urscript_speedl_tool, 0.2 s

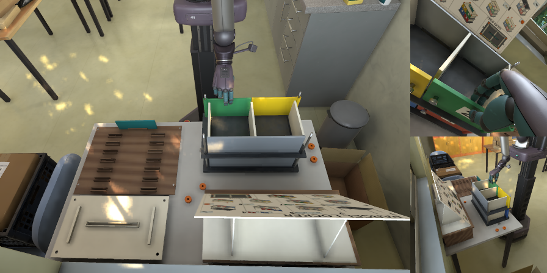R 49 690 662, 0 100 -2, -5 -2 -100, 13, tips 15 32 125, 24 61 126, 7 61 126, -10 41 59, -22 41 53. Base. Camera 917, -5 82 57, 100 6 0

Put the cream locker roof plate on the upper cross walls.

speedl(in_tool([0.000, 0.003, -0.098, 0.00, 0.00, 0.00]), a=5)
rq_move(218)
set_thumb([0.000, 0.000, 0.000])
set_index([0.000, 0.000, 0.000])
set_middle([0.000, 0.000, 0.000])
set_ring([0.000, 0.001, 0.007])
set_little([0.002, -0.004, 0.006])
set_base([0.000, 0.000, 0.00])
